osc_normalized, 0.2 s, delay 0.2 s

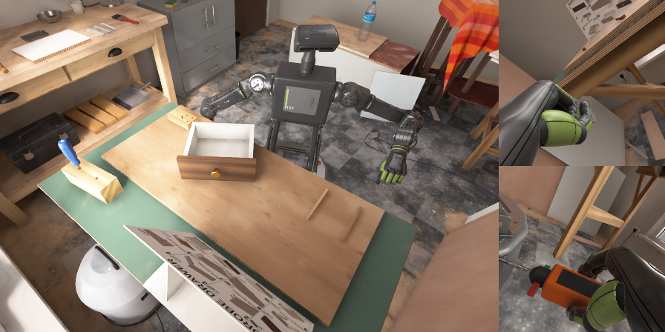R 185 -355 272, 23 38 -90, 74 53 41, 36, tips 15 21 124, 24 72 126, 6 72 125, -10 43 56, -22 42 51. L 499 359 766, 49 -12 -86, -83 23 -51, 0, tips 35 -65 102, 21 -42 64, 5 -40 64, -10 -37 59, -22 -38 54. Base. Camera 1245 -4 1594, -65 -14 -74, -22 97 1

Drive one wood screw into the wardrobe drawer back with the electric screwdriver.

[-0.003, 0.007, 0.004, 0.000, 0.000, 0.000, 0.57, 0.000, 0.000, 0.000, 0.000, 0.000, 0.000, 0.000, 0.000, 0.000, 0.000, 0.000, 0.000, 0.000, 0.000, 0.000, 0.000, 0.000, 0.000, 0.000, 0.000, 0.000, 1.00, 0.000, 0.000, 0.000, 0.000, 0.000, 0.000, 0.000, 0.000, 0.000, 0.000, 0.000, 0.000, 0.000, 0.000, 0.000, 0.000, 0.000, 0.000]
